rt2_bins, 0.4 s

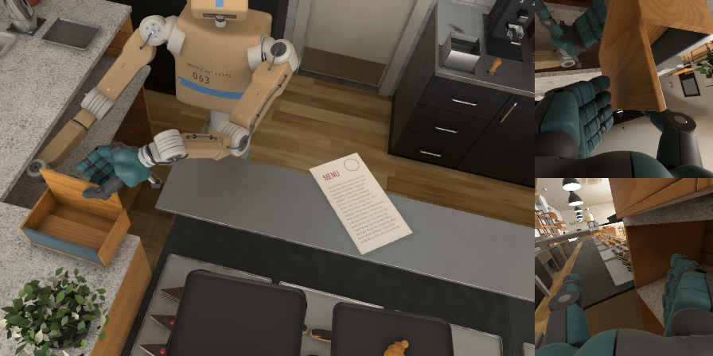R 650 -281 1113, 34 94 -7, 91 -35 -21, 156, tips 0 -96 181, 43 93 184, 14 93 184, -14 93 184, -43 93 184. L 704 -189 1414, 37 -79 -49, 93 31 20, 46, tips 0 38 180, 43 -34 184, 14 -34 184, -14 -34 184, -43 -34 184. Camera 1295 360 2516, -56 -5 -83, -22 97 9

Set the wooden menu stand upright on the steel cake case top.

0 128 128 128 128 128 128 0 128 128 128 128 128 128 128 128 128 128 128 128 128 128 128 129 126 119 140 127 126 186 128 125 127 128 129 128 128 129 128 128 129 128 128 129 128
